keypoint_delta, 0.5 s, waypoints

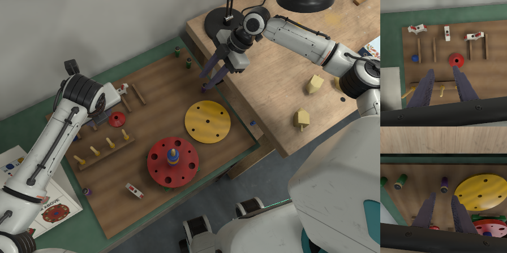R 107 779 455, -41 89 -19, 41 -1 -91, 36. L -214 718 288, -16 97 20, 79 0 61, 43. Base. Camera 871, 6 94 35, 100 -7 0

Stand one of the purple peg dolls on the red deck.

R502544500498500503498501503 L500500500 B500500500
